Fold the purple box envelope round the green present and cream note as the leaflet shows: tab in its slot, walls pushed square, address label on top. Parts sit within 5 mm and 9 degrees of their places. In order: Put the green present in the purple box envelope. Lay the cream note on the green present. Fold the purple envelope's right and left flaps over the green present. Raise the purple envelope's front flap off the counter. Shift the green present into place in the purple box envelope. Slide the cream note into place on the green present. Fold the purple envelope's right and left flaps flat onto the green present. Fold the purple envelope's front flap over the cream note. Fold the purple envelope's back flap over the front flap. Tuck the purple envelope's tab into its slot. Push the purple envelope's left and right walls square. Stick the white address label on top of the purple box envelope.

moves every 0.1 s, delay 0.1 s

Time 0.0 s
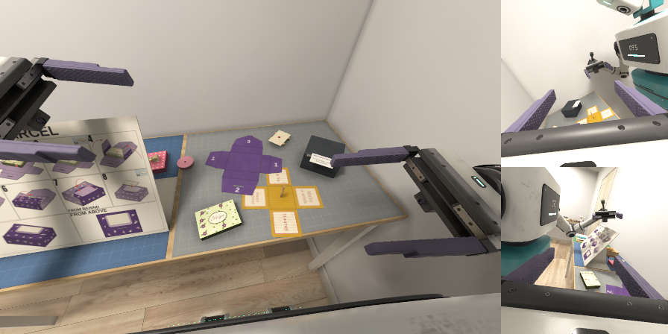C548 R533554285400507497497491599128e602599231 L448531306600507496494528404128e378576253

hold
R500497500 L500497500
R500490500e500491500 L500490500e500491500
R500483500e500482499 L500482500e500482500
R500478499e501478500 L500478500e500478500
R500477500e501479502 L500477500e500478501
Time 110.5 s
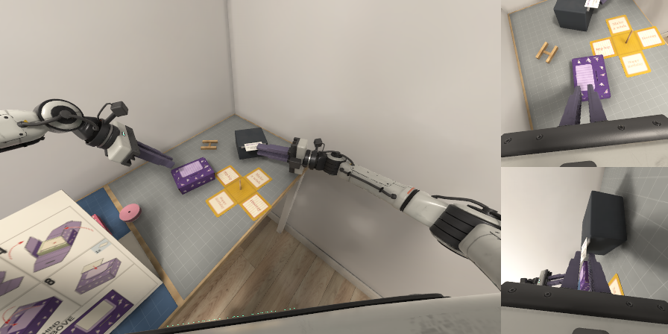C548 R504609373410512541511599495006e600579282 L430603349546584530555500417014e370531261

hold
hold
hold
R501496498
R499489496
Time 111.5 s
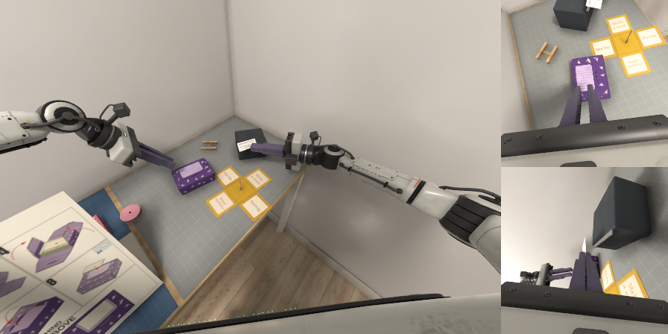C548 R495601367408518535519598500000e602572285 L430604349545584530555500417014e370531261

R448497481506488488500
R449501482507488488500e471472531
R449504483508489488500
R451510483508489489500
R456514485507489490500
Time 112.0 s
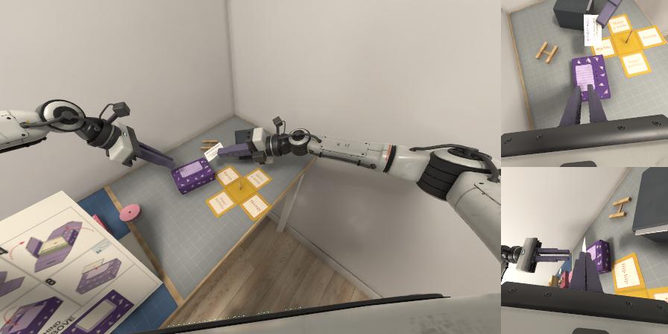C548 R470599358408534520537592516000e588558302 L430603349545584530555500417014e370531261

R474511491504493494500
R492503497502498498500
hold
hold
R485503499498505491500
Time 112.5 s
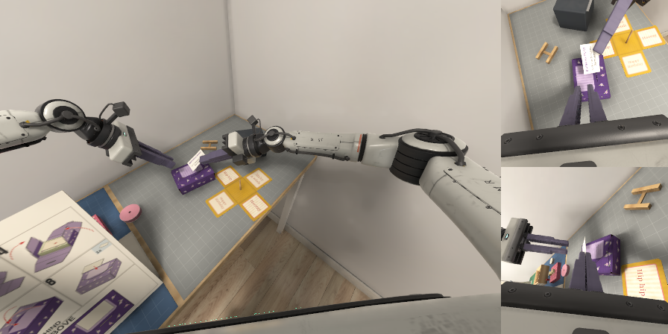C548 R454604353410543512544585529000e576555307 L430603349545584530555500417014e370531261

R472506498497509482500e453431518
R475508500498507485500e451444511 L502507502e500500499
R484512502499504493500e469480503 L507515506
R492511503e484501501 L514521510500501500500
R496509501 L516523511
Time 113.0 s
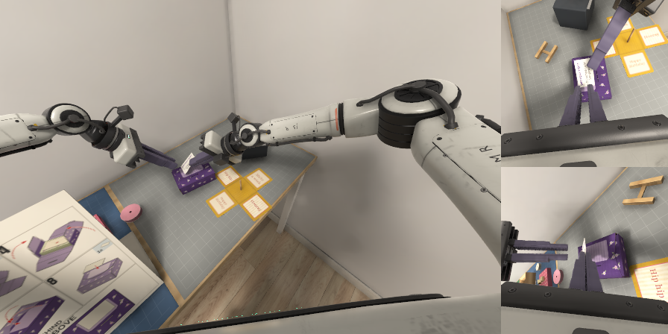C548 R445607353421559518562575522000e559536312 L432607350545584530555500417014e372532264

L511521507
L504517503
R500500500 L501511500
R500499500500500501513 L500506499
hold
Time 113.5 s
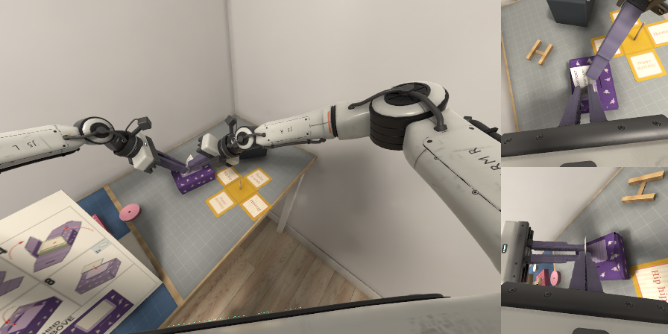C548 R443609353422560518562575521000e557536312 L436615353546584530555500416014e375536268

R500499500500500500500
hold
hold
hold
hold
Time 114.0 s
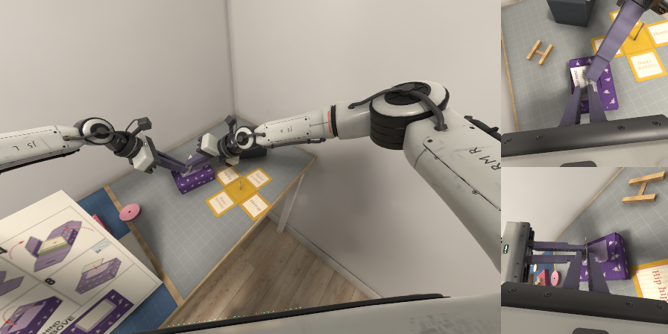C548 R443609353422559519562575522013e557536312 L436615353546583530555501416014e375536268

hold
hold
R507500502 L499503498
R514500503 L497502498
R523500504
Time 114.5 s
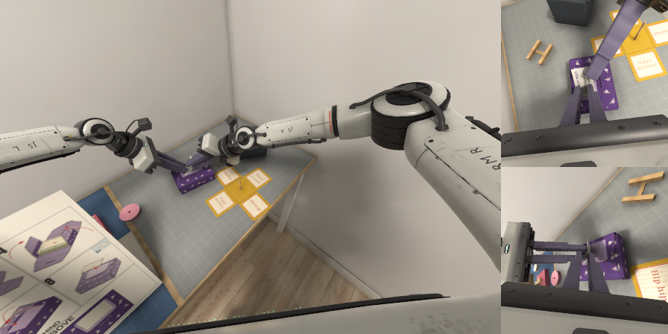C548 R443609353422559518562575522013e558536312 L436616353546584530555501416014e375536268

R528498504500500500526 L498501498
R533489503 L498496498
R534480500500499500540 L502491501
R529471498500499500540 L520490513
R521468499500500500530 L536496523
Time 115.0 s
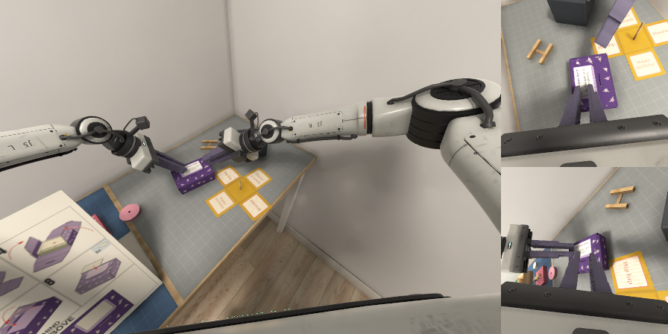C548 R459605355422559519562575522019e574534309 L436615353546584530555500416014e375535268

R511480500 L527506518
L509512506
R499500499 L499509500
L499501500
L499494500
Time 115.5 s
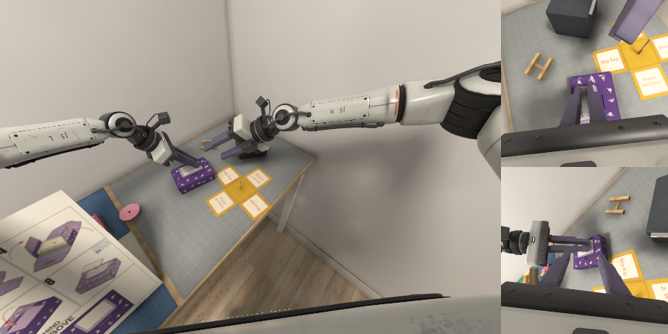C548 R466595354422559519562575522060e580528308 L447616360546584530554500416014e382537276

L498483499500500500524e498489498
L495468497500500500500e494482493
L491459494500500500540e491480489
L487460490499500500540
L485466490500500500540
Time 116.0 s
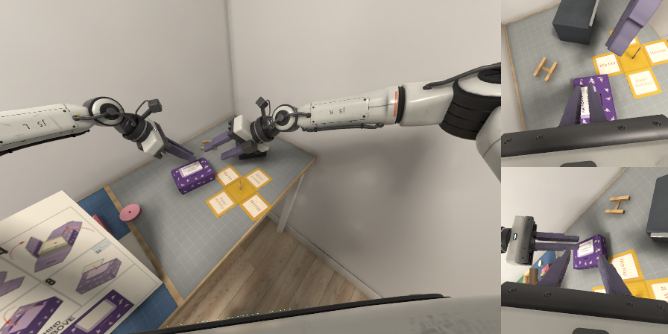C548 R466596354422559519562575522060e580528308 L444604358545584530555500416015e379530273

L490481494500500500527
L497494498
hold
hold
hold
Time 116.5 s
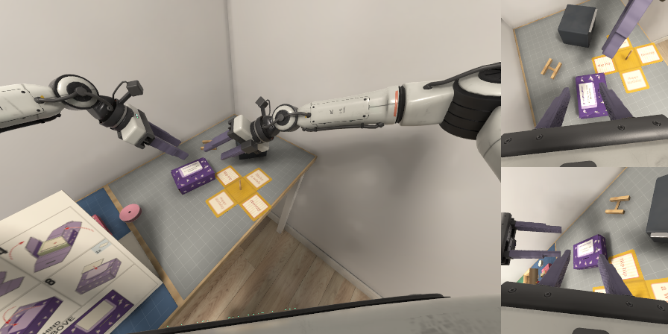C548 R466596354422559519562575522060e580528307 L440594355545584530555500416064e376527269

hold
hold
hold
hold
hold
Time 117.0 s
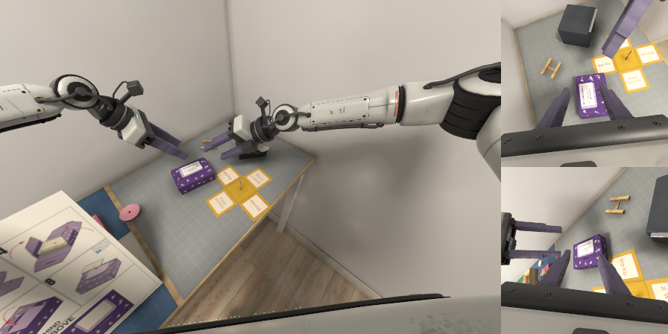C548 R466596354422559519562575522060e580528308 L440594355545584530555500416064e376527269

hold
hold
hold
hold
hold
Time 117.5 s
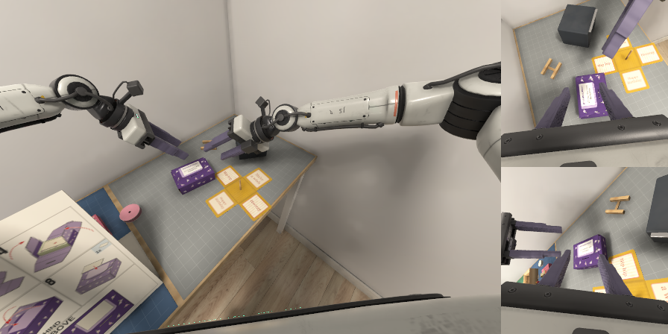C548 R466596354422559519562575522060e580528308 L440594355545584530555500416064e376527269

done
